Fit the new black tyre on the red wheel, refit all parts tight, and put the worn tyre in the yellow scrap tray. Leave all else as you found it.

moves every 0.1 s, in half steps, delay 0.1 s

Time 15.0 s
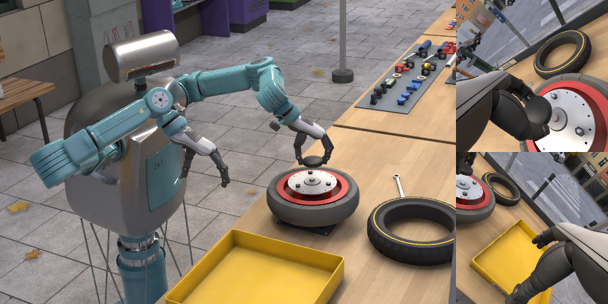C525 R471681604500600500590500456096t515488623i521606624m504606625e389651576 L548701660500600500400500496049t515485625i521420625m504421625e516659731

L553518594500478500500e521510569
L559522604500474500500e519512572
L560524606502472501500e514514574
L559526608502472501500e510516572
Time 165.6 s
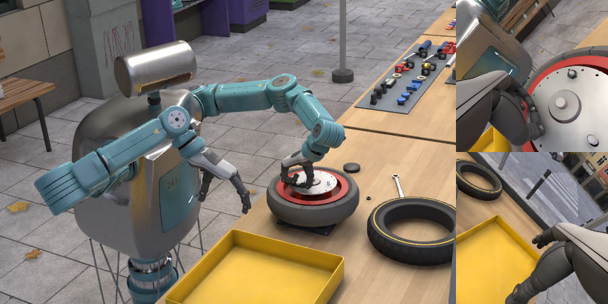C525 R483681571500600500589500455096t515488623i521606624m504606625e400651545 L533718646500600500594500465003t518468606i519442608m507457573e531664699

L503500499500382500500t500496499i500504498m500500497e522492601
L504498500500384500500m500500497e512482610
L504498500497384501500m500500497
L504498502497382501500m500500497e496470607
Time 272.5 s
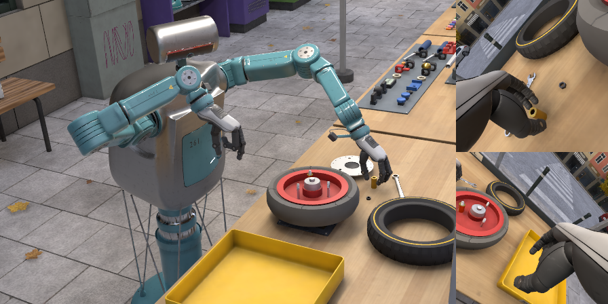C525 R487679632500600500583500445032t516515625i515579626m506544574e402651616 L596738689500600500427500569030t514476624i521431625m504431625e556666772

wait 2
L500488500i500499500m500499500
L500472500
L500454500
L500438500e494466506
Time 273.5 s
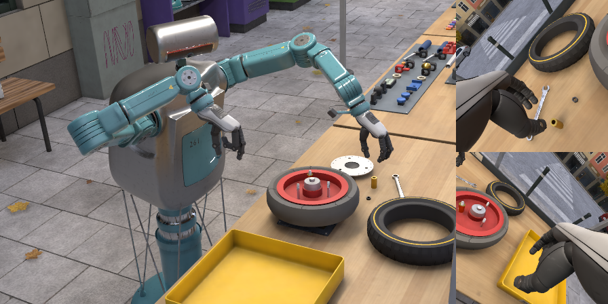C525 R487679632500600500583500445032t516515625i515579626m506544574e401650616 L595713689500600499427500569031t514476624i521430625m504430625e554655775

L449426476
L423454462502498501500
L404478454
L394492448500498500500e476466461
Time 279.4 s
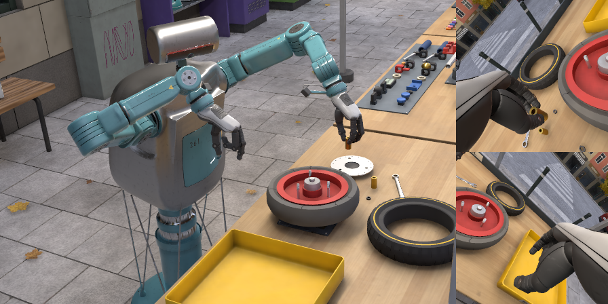C525 R487679632500600500583500445032t516515625i515579626m506544574e402651616 L578702687500600499439500579010t515467624i521442625m504442625e553651779

L507606504t501493498i499504498e513540498
L502612501500500500500t500494499i499503499m500503499e512544491
L498602499e510544490
L498586499e508538486
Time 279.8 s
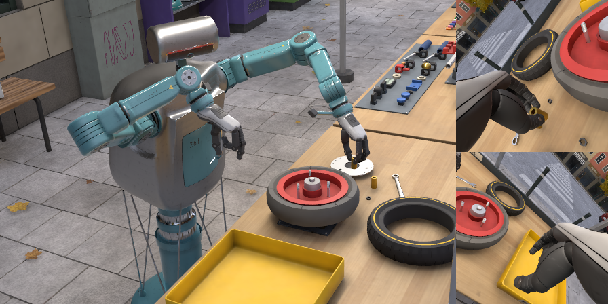C525 R487678632500600500583500445032t516515625i515579626m506544574e402650616 L580725688500600500440500580011t515468624i521441625m504442625e555660778

L498562499i500504499e505528491
L500540500e503520495
L500524500e502514496
L500518500e501510498
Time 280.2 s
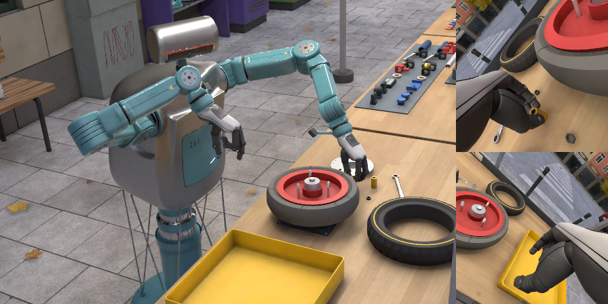C525 R487678632500600500583500445032t516515625i515579626m506544574e402650616 L580737688500600500440500580011t515468624i521441625m504442625e556665776

Le500502500
L500502500
hold
hold
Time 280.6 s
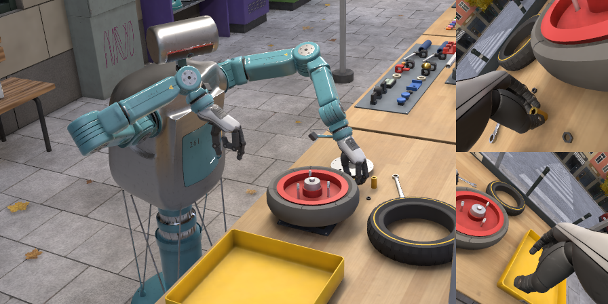C525 R487679632500600500583500445032t516515625i515579626m506544574e402651616 L580738688500600500440500580011t515468624i521441625m504442625e556666776

Lt500497499i500502499m500501499
Lt499500500i500501500m500501500
Lt500501500i500499500m500499500
Lt500502500i500498500m500498500
Lt500502500i500497500m500497500
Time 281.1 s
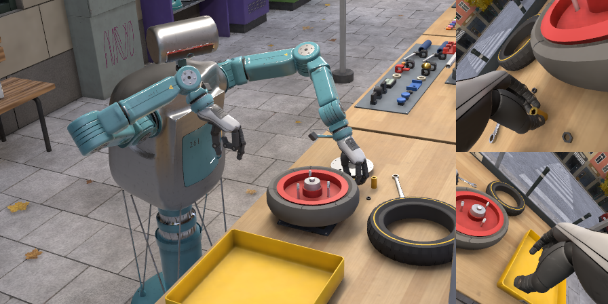C525 R487679632500600500583500445032t516515625i515579626m506544574e402651616 L580738688500600500440500580014t515469624i521440625m504440626e556666776

Lt500503500i500497500m500497500
Lt500507500i500492500m500491500
Lt500505500
hold
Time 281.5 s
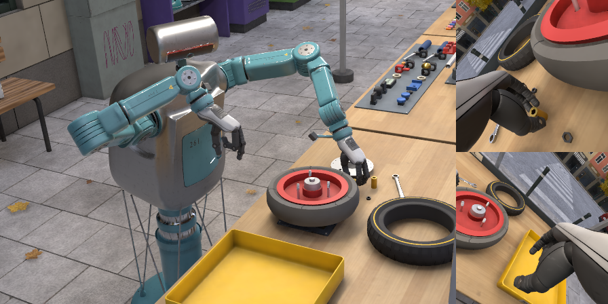C525 R487679632500600500583500445032t516515625i515579626m506544574e402651616 L580738688500600500440500580027t515475625i521433625m504433625e556666776

hold
Li500499500
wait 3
L500490500t500505500i500495500m500495500
L500476500t500511500i500489500m500489500
L500462500t500516500i500485500m500485500
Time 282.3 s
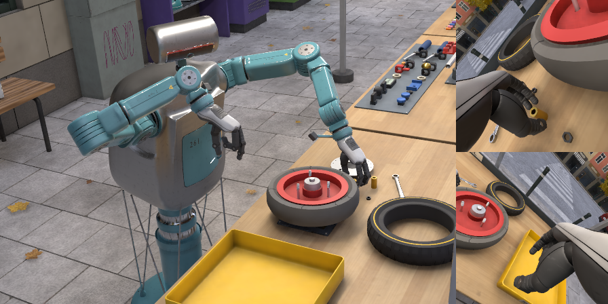C525 R487679632500600500583500445032t516515625i515579626m506544574e402651616 L580737688500600500440500580035t515478624i521428625m504428626e556665776

L500450500t500514500i500487500m500487500
L500430500
L500410500e490454510
L500398500e488450509
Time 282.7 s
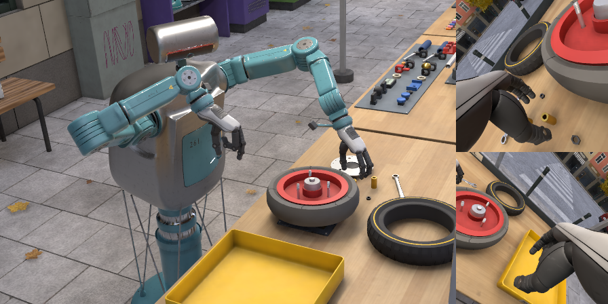C525 R487679632500600500583500445032t516515625i515579626m506544574e402650616 L580724688500600500440500580065t515493625i521414625m504413626e555658778

L500394500e485452506
L500404500
L500418500
L500442500
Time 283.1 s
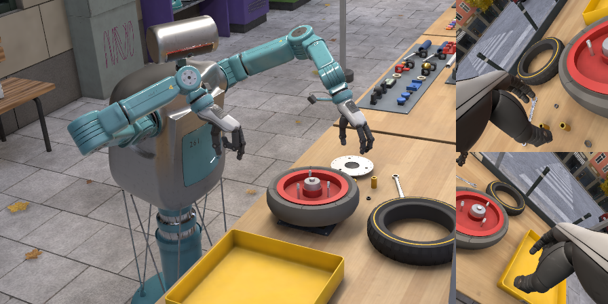C525 R487679632500600500583500445032t516515625i515579626m506544574e402650616 L580703688500600500440500580066t515494625i521413625m504413626e552650780

L500464500
L500484500
hold
hold
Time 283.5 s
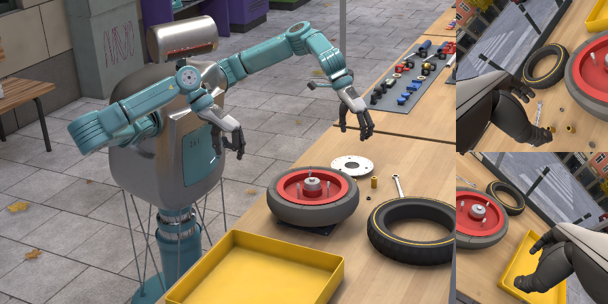C525 R487679632500600500583500445032t516515625i515579626m506544574e402650616 L580696688500600500440500580066t515494625i521413625m504413626e552648779

L500500500
B500500499
B501497489
B502492475
B502488466
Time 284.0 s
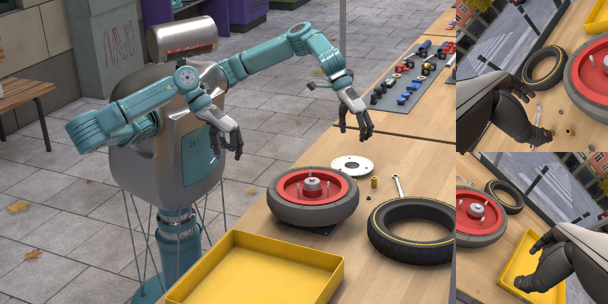C525 R482678629500600500581500442032t516515625i515579626m506544574e396650615 L577696682500600500443500582066t515494625i521413625m504413626e552648774

B502489469
B501495484
hold
hold
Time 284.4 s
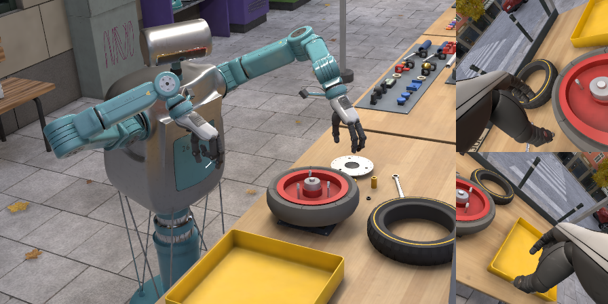C525 R474679623500600500578500437032t516515625i515579626m506544574e387651615 L572696670500600500448500585066t515494625i521413625m504413626e552648764

hold
hold
hold
hold
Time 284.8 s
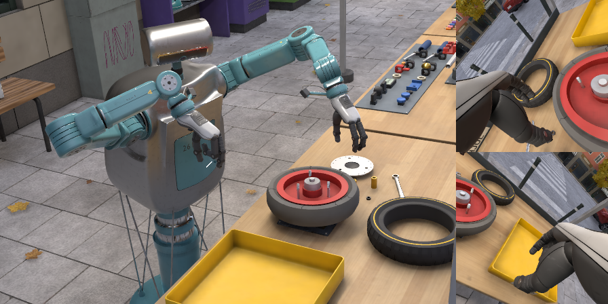C525 R474679623500600500578500437032t516515625i515579626m506544574e388650615 L572696670500600500448500585066t515494625i521413625m504413626e552648764

hold
hold
L493502496500492500500
L485504490500482500500
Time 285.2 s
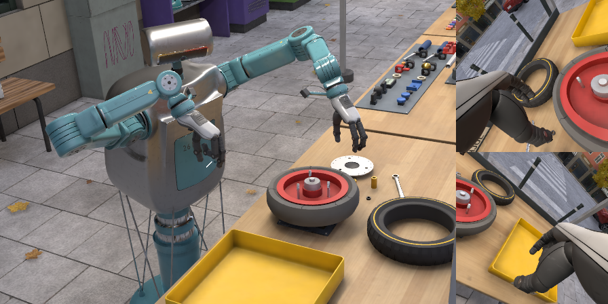C525 R474679623500600500578500437032t516515625i515579626m506544574e388650615 L571697670500600500446500584066t515494625i521413625m504413626e552648764

L469510481500466500500
L456514471500452500500
L444516465500440500500
L438518459500434500500e450472408
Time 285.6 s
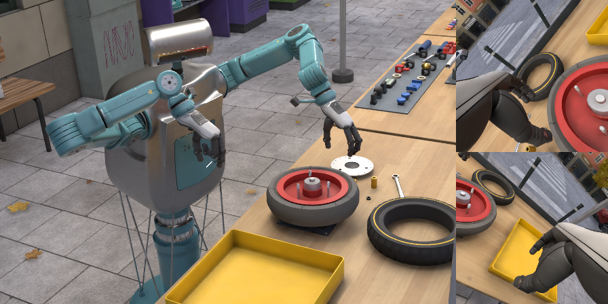C525 R474679623500600500578500437032t516515625i515579626m506544574e388650615 L563699665500600500422500562066t515494625i521413625m504413626e547643754

L436520458500430500500e440480398
L438518459500430500500e436494401
L442518464500436500500e436508405
L450516466500444500500e443524416
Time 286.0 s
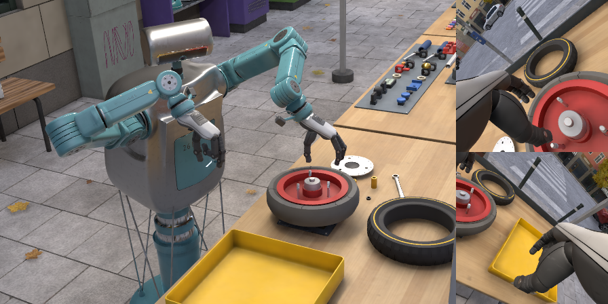C525 R474679623500600500578500437032t516515625i515579626m506544574e388650615 L550703656500600500401500517066t515494625i521413625m504413626e534641733

L463512475500460500500e464530441
L478508486500476500500e479524463
L491504495500488500500e493514487
L496502498
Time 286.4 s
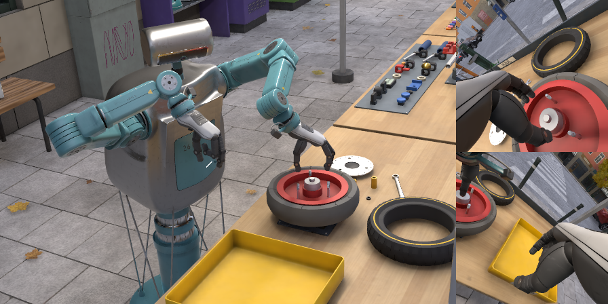C525 R474679623500600500578500437032t516515625i515579626m506544574e388650615 L544705653500600500400500496066t515494625i521413625m504413626e528646724

hold
hold
L500514500e507512499
L500530500e517528502
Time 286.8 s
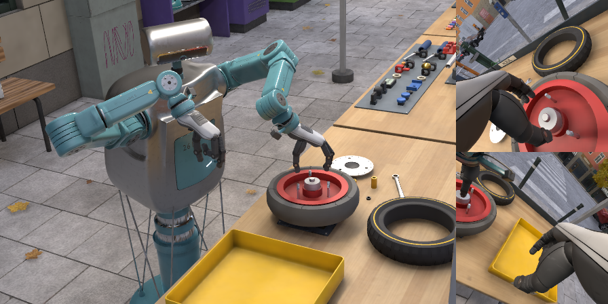C525 R474679623500600500578500437032t516515625i515579626m506544574e388650615 L544706653500600500400500495066t515494625i521413625m504413626e529647724

L500544500e520538497
L502550501e519546495
L500550500e517544498
L500544500e514542499
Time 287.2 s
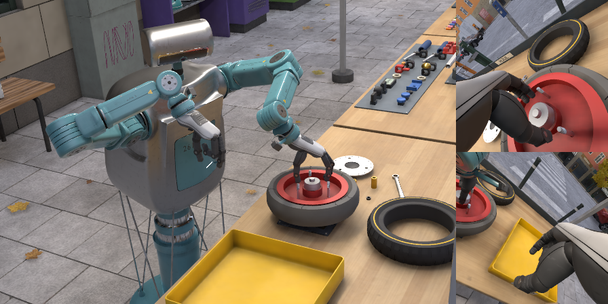C525 R474678623500600500578500437032t516515625i515579626m506544574e388650615 L544716653500600500400500496066t515494625i521413625m504413626e533656723

L500540500e513542498
L500532500e512538500
L500518500e505522498
Le502506501
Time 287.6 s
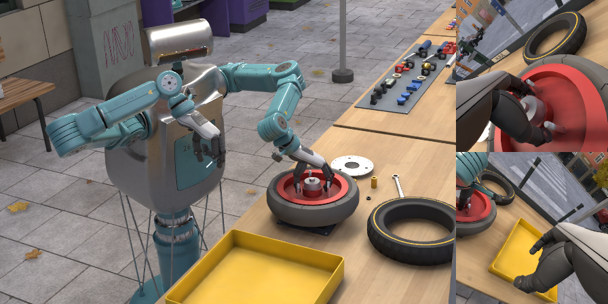C525 R474679623500600500578500437032t516515625i515579626m506544574e388651615 L544723653500600500400500496066t515494625i521413625m504413626e535664722

hold
hold
Lt500497500i500503500m500503500
L500500500t500495500i500505500m500505500
Li500505500m500505500
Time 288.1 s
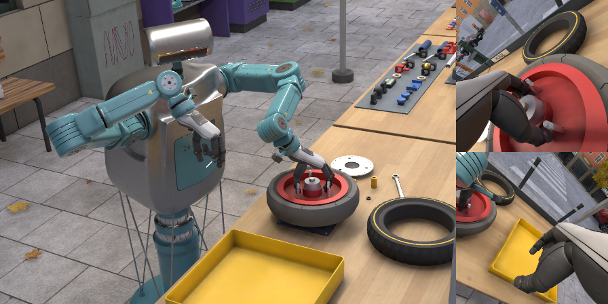C525 R474679623500600500578500437032t516515625i515579626m506544574e388650615 L544723653500600500400500496063t515493625i521415625m504414626e535664722

Lt500496500i500505500m500505500
Lt500496500i500505500m500505500
Lt500496500i500505500m500505500
Li500503500m500502500
Lt501485498i499509499m500505498
Lt502474495i499516497m501508497
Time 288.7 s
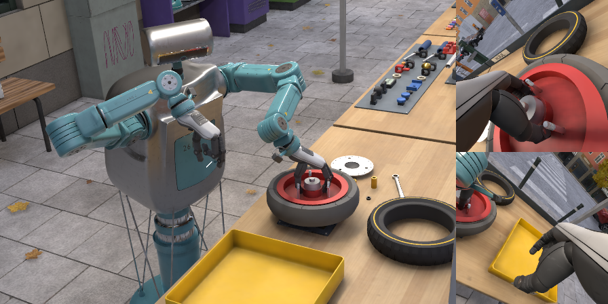C525 R474679623500600500578500437032t516515625i515579626m506544574e388650615 L544723653500600500400500496051t515486624i521421625m504420625e535664722

Lt502471494i499518496m501510497
Lt502470494i500521496m501512498
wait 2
Li499520496
hold
L500498500
L500488500e504504502
L500474500e504502505
L500460500e501492503
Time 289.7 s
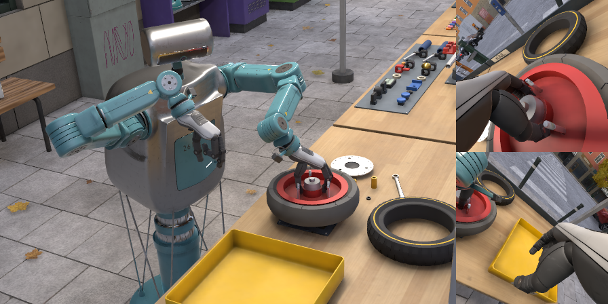C525 R474679623500600500578500437032t516515625i515579626m506544574e388651615 L544722653499600501400499496050t515487625i522422625m504421626e535664723

L498450499
L500446500
L500446500
L500444500
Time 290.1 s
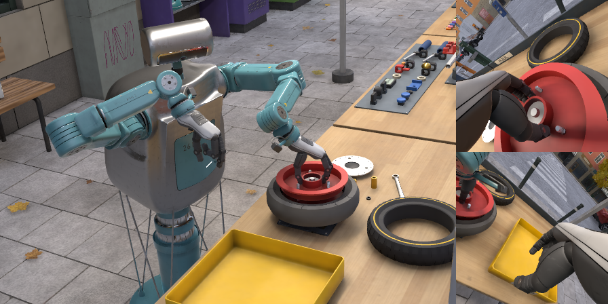C525 R474679623500600500578500437032t516515625i515579626m506544574e388650615 L544712653500600500400500496050t515487625i522422625m504421626e535660723

L500438500
L498434504
L501434510500502500500
Re500500500 L507450533500506500500e516460536
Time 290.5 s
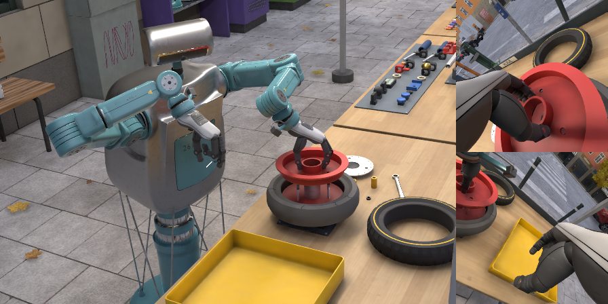C525 R474679623500600500578500437032t516515625i515579626m506544574e388650615 L544698653500600500400500496050t515487625i522422625m504421626e533654724

L515466561500508500500e540466563
L520474591500510500500e558470594
L526472610500512500500e553456614
L528468618500514500500e542450626
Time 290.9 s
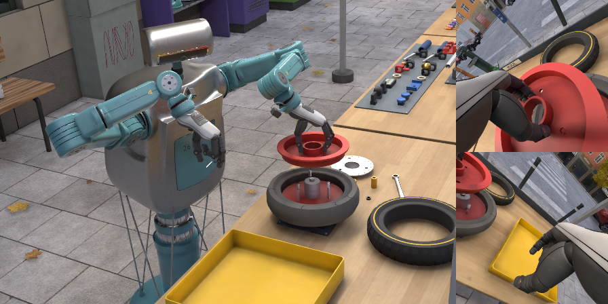C525 R474679623500600500578500437032t516515625i515579626m506544574e388650615 L548693668500600500400500503050t515487625i522422625m504421626e544646742

L526468619502514501500e536468629
L526468619502516501500e531490629
L528470618502516501500e523500632
L528468618502514501500e513508633
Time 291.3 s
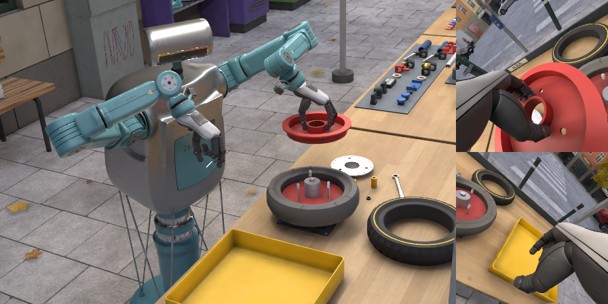C525 R474679623500600500578500437032t516515625i515579626m506544574e388651615 L554687693500600499401500514050t515487625i522422625m504421626e551643771

L527466620502514501500e503516632
L527468620502514501500e495530632
L527468617500514500500e485536626
L524470609500514500500e479540609
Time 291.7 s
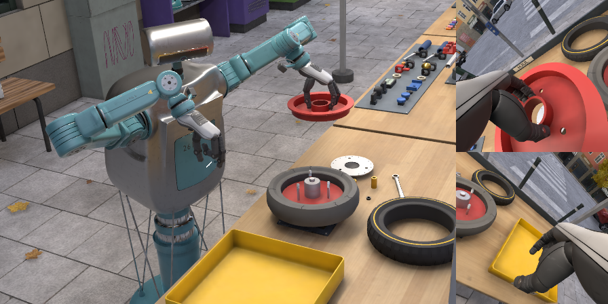C525 R474679623500600500578500437032t516515625i515579626m506544574e388651615 L560681719500600500403500524050t515487625i522422625m504421626e550649799

L520472596503512499500e476538594
L517480569503508499500e480528562
L511486543502504501500e487518536
L504492518t503469493m500511497e494506515
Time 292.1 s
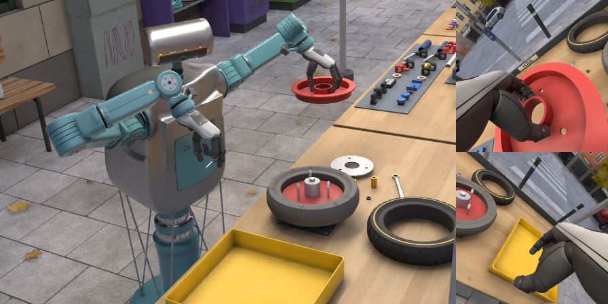C525 R474679623500600500578500437032t516515625i515579626m506544574e388651615 L564677737500600500405500532050t515487625i522422625m504421626e546655814

L500494504
hold
hold
hold
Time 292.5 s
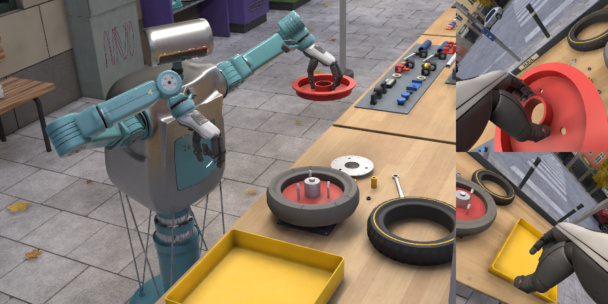C525 R474679623500600500578500437032t516515625i515579626m506544574e388650615 L564676738500600500405500532050t515487625i522422625m504421626e546655814

Rt499497500i500504500m500500504
Rt499489501i502513501m499505522
Rt499480500i504519500m498527543
Rt500478498i506518499m498552544
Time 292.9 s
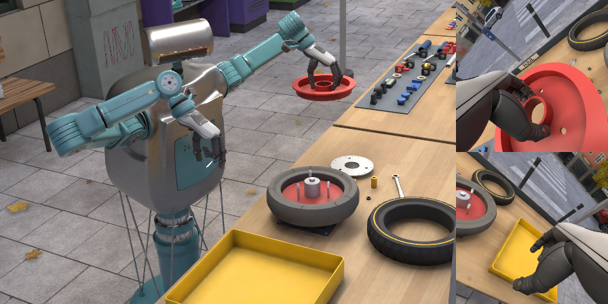C525 R474679623500600500578500437051t515504626i517592627m505549599e388650615 L564676738500600500405500532050t515487625i522422625m504421626e546655814

Rt500484498i504514498m499555527
Rm500534507
Rm500517500
hold
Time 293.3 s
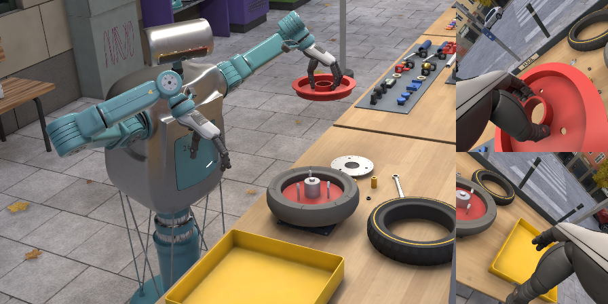C525 R474679623500600500578500437096t515488623i521604625m504602625e388650615 L564676738500600500405500532050t515487625i522422625m504421626e546655814

hold
hold
hold
B506495501
B514487502
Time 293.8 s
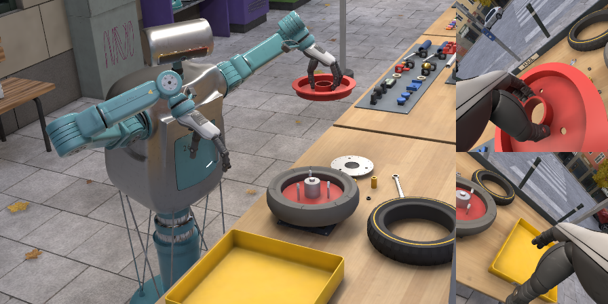C525 R474678623500600500578500437096t515488623i521604625m504606625e388650614 L564676738500600500405500532050t515487625i522422625m504421626e546655813

B517484502
B512489501
hold
hold
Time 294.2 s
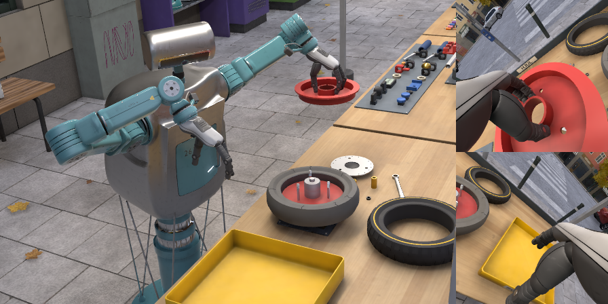C525 R476679614500600501578501438096t515488623i521604625m504606625e390651607 L566676730500600500405500532050t516487625i522422625m504421626e547655806

hold
hold
hold
hold
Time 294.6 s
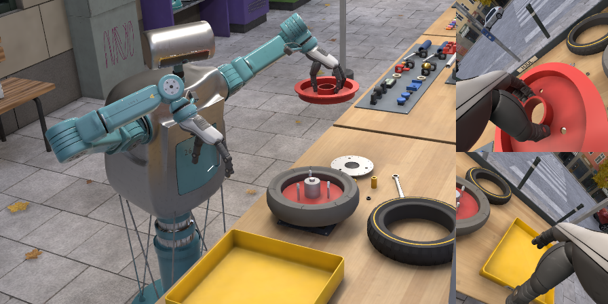C525 R476679615500600500578500438096t515488623i521604625m504606625e390651607 L566676731500600500405500532050t516487625i522422625m504421626e547655807

hold
hold
hold
hold
R507502504499492497500t500509502i500495501m500495500
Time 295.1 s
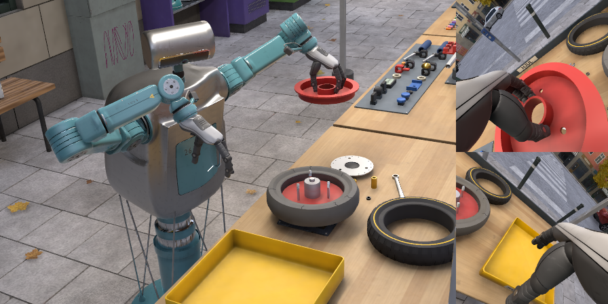C525 R476679615500600500578500438096t515488623i521604625m504606625e390650607 L566676731500600500405500532050t516487625i522422625m504421626e547655807

R519508506498482495500i500495501
R535516510499466490500t500507501i500497500m500495500
R551522515498450487500m500495500
R566526518495438484500
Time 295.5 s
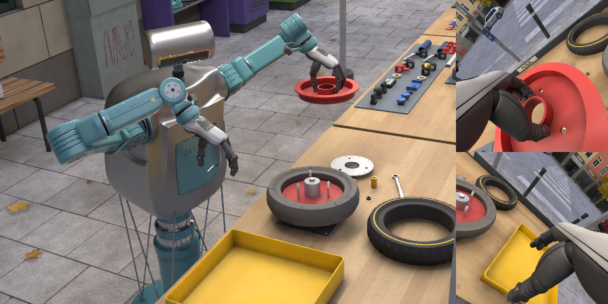C525 R482681617505600500588496453086t515497625i520595627m504601625e391654606 L566676731500600500405500532050t516487625i522422625m504421626e547655807

R573530522495432479500i501504498m500497500
R574530523498430478500t500507501m500498500e532522488
R575530521500428479500t501500500i501507498m500499500e542520486
R576532519503428481500t500499500i500504498
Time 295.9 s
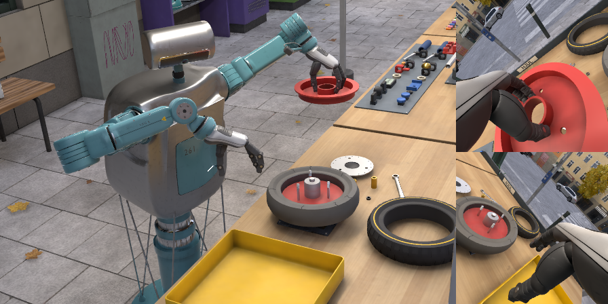C525 R497687622517598503598483501081t515500625i521595627m504597625e397658603 L566676731500600500405500532050t516487625i522422625m504421626e546655807

R579532518506430481500i500504498
R580532517506430481500
R578532516509430480500
R574532518510432482500i500504498
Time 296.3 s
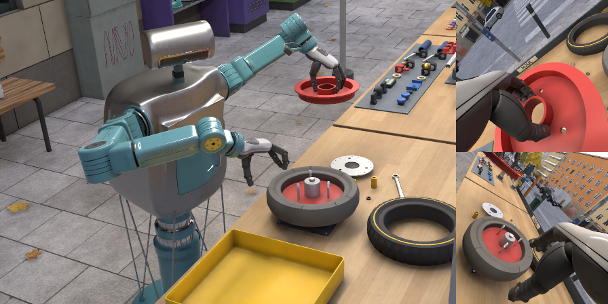C525 R515694626525595518582470549084t515497625i521595627m504597625e417668600 L566676731500600500405500532050t516487625i522422625m504421626e546655807

R568534517510438482500t500503500i500506498m500499500
R550546514506454485500t500513501i500501500m500495500e592540523
R528556507503474490500t501522501i500493501m500492500
R512550500500490496500t500495499i500506498m500502500
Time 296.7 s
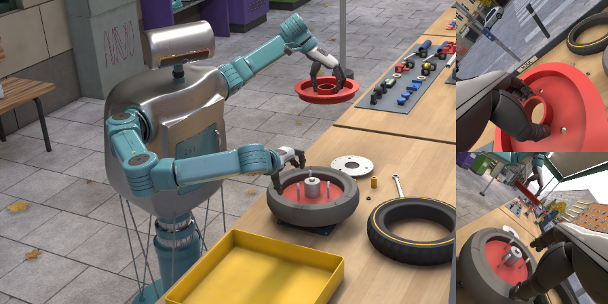C525 R527702630524591534553458573075t515505625i521596627m504594625e437678604 L566676731500600500405500532050t516487625i522422625m504421626e547655807

R503536499t500488499i500504498
R500518500t500487499m500505500
Rt500494499i500499499
hold
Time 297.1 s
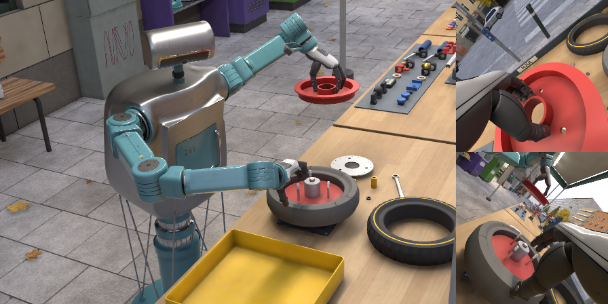C525 R528709630524590535551457575084t515498625i521598626m504597625e438681605 L566676731500600500405500532050t516487625i522422625m504421626e546655807

R498500499
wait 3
R499500502
hold
hold
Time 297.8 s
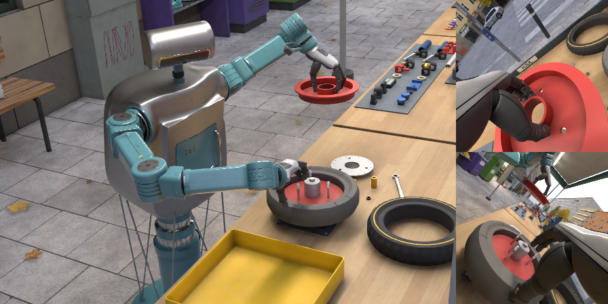C525 R528709630524591535551457575085t515496624i521597625m504597625e437681605 L566676731500600500405500532050t516487625i522422625m504421626e547655807

R498500499
hold
R499508502
R499522502
R499536502
R499546502499498502500
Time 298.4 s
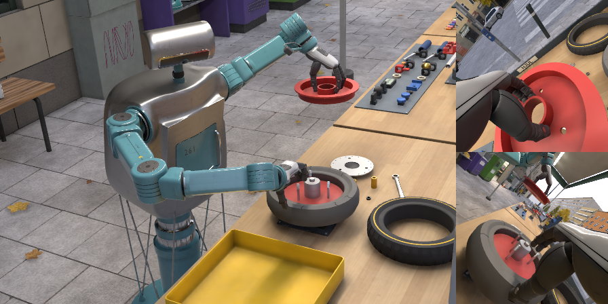C525 R528712630524590535551457575085t515496624i521597625m504597625e437683605 L566676731500600500405500532050t516487625i522422625m504421626e547655807

R499550502
R500548500500500500500e501518503
R500542500
R500534500
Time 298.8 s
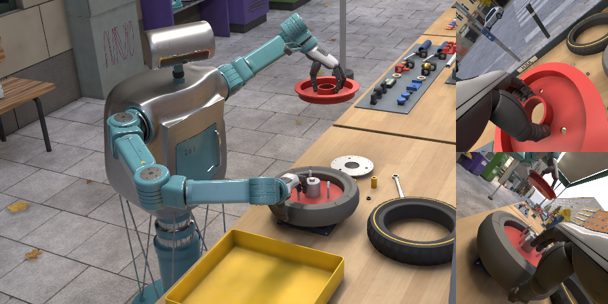C525 R528722631524591535551458575085t515496624i521597625m504597625e438687605 L566676731500600500405500532050t516487625i522422625m504421626e547655807

R500526500
hold
hold
hold
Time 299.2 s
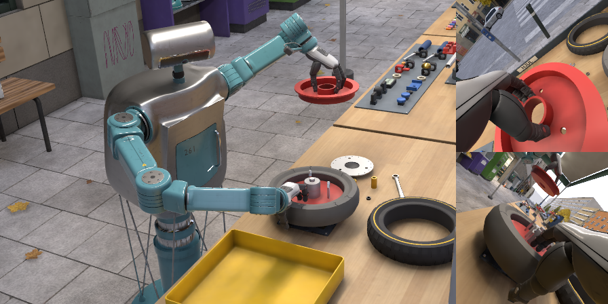C525 R528727630524591535551458575085t515496624i521597625m504597625e438689606 L566676731500600500405500532050t516487625i522422625m504421626e547655807

hold
Rt500504500i500497500m500497500
Rt500506500i500495500m500495500
Rt500506500i500495500m500495500
Rt500506500i500494500m500495500
Rt500506500i500494500m500495500
